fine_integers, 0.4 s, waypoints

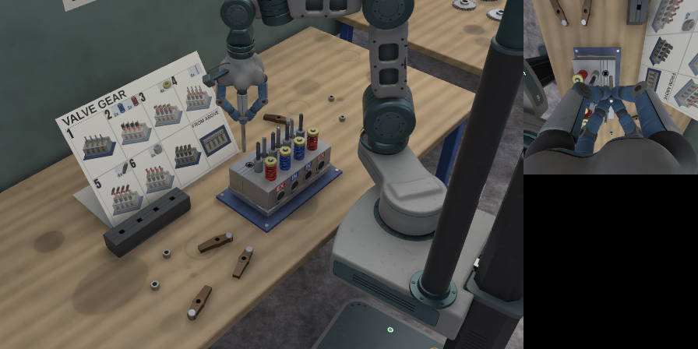R 474 52 246, 0 0 -100, 60 -80 0, 6, tips 0 -13 157, 14 0 157, 0 12 157, -11 0 157. Base. Camera -172 883 996, 43 -61 -67, -82 -58 -1
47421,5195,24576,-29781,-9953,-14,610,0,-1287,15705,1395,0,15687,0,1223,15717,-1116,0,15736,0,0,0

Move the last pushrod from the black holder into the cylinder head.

46215,5220,23873,-29788,-9944,-2,0,0,-1030,15580,953,0,15468,0,694,15446,-581,0,15457,5,1,-4
